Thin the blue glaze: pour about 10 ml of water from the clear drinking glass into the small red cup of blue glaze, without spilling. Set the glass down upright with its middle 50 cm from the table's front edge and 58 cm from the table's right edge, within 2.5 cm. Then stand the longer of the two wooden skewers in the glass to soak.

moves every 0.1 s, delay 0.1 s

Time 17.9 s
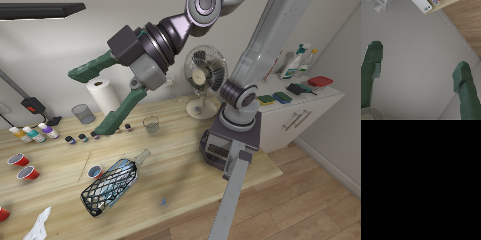C545 R463535290419548467554542427100

hold
R500503502502500500500
R500507506504500500500
R500514513509499499500
R499522520514498498500
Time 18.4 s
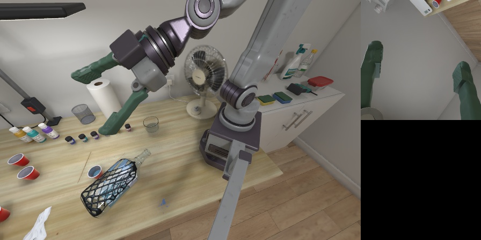C545 R463538293419550470555547431100

R499529527519497496500
R498535533522496494500
R496537535523496493500
R494538535523495492500
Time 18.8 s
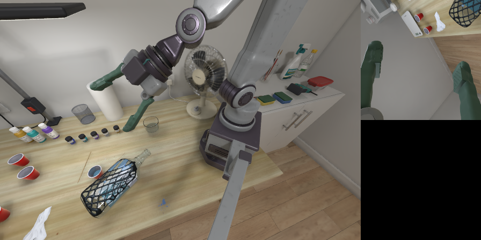C545 R463550304424562481561559448100

R495539536522494491500
R498539535521493489500
R500539535521492489500
R502538536521491489500
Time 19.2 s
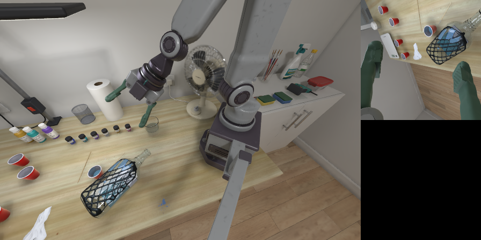C545 R461568321436577497576562478100

R504538536521490488500
R504536534521489489500
R505534533522488489500
R507532532522487488500
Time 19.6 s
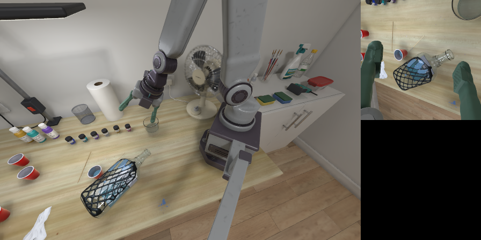C545 R463583336450585514586550510100

R508530531522487488500
R507529529522486488500
R506530528521486487500
R504531526519487486500
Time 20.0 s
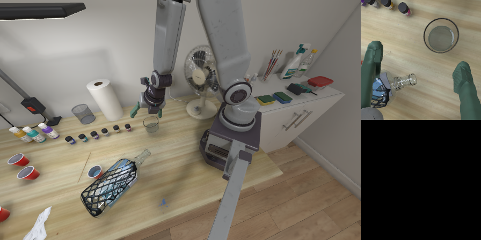C545 R466596349461586532588525540100

R502529522516489487500
R500526516512492490500
R499520510508495493500
R499513505505497496500
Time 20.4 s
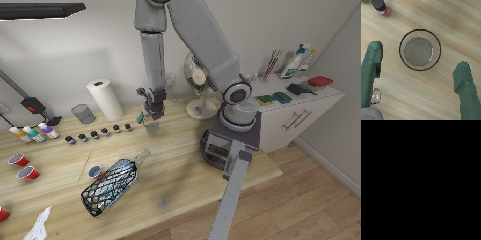C545 R466607356469585543584503553100

R499506501502499498500
hold
hold
R500500500
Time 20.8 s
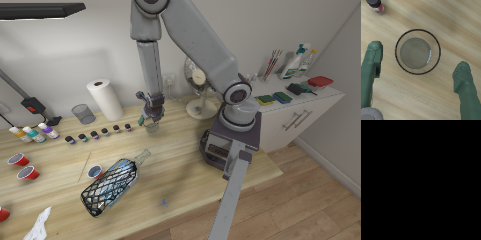C545 R466609356471585545584499555100

R499504501
R499509502
R497517503
R496524505
R496531507
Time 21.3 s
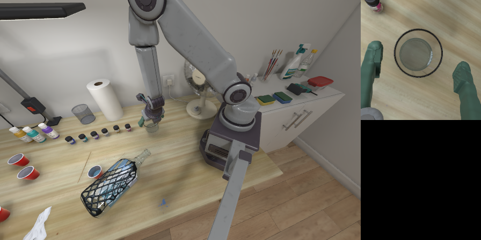C545 R465615357471585545584499555100

R495533507
R496527505
R497519504
R498511503
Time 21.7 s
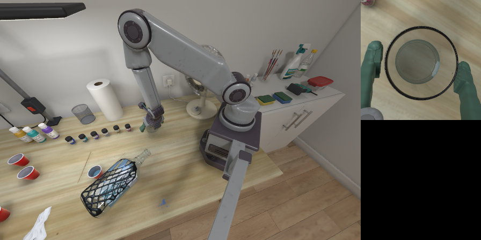C545 R463627360471585545584499555100

R499505501
R500502500
hold
hold
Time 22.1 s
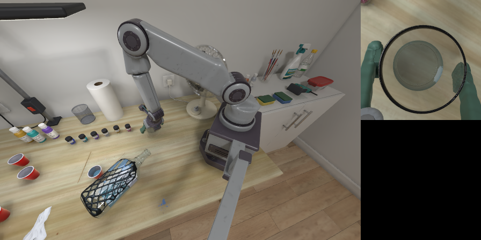C545 R463629361471585545584499555100

R500500500500500500460
R500500500500500500460
R500500500500500500460
R500500500500500500466
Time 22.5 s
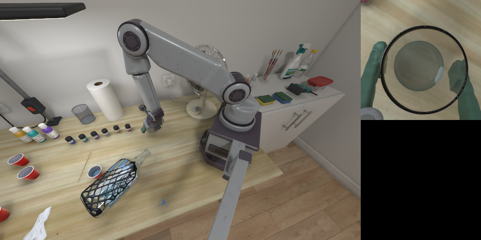C545 R463629361471584545584500555088

hold
hold
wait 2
R500497500500501499500
R500493500501503499500
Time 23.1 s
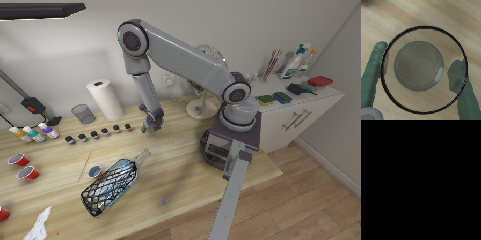C545 R463629361471584545584499555087

R499487500502506498500
R499482499501509498500
R497480497500512500500
R494482494500514501500
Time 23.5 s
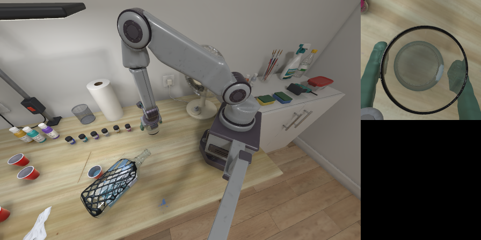C545 R463624360479585549589496545087

R490485491500515501500
R489489489500516502500
R489492488501516502500
R489494489502516500500
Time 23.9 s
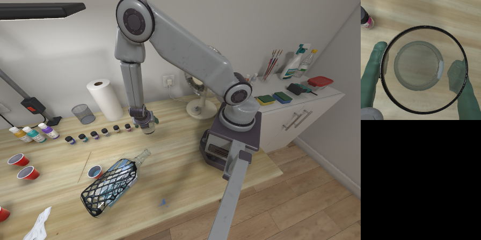C545 R458618357489584553597498523087

R489495488503516499500
R489496488504517499500
R490497489504517498500
R490498489504517497500
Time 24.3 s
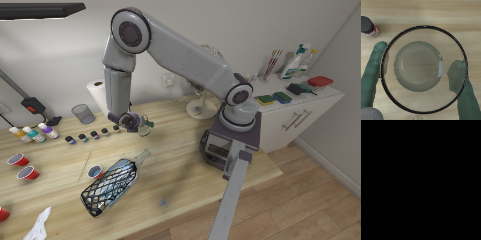C545 R453616351507581559600495495087

R490498490505517497500
R491498490505516498500
R491498491505515498500
R492498491505515498500
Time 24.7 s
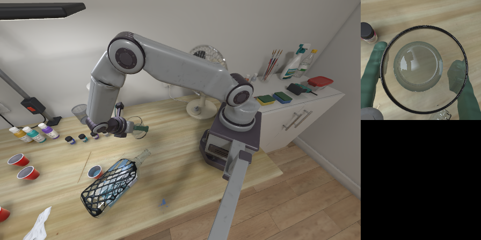C545 R449615347525576560595492470087

R493498492506515499500
R493498492506514500500
R493498492507515501500
R494498492507515501500
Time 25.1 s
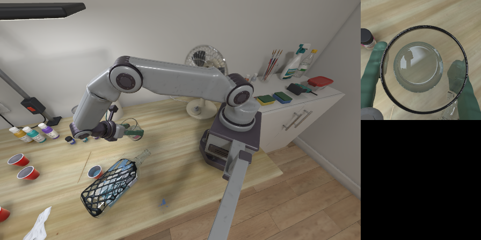C545 R446615343540570559586495449087

R496499492507515502500
R497498492507516504500
R498498493508517506500
R499498493508517506500
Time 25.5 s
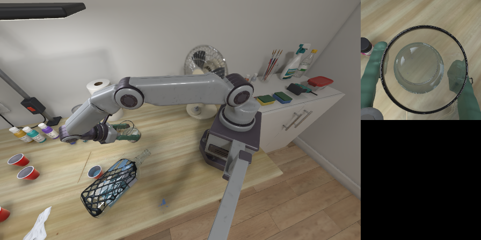C545 R444614339550566556571506430087

R500498493507517507500
R500498493507517508500
R499498494507517509500
R499498495507517509500
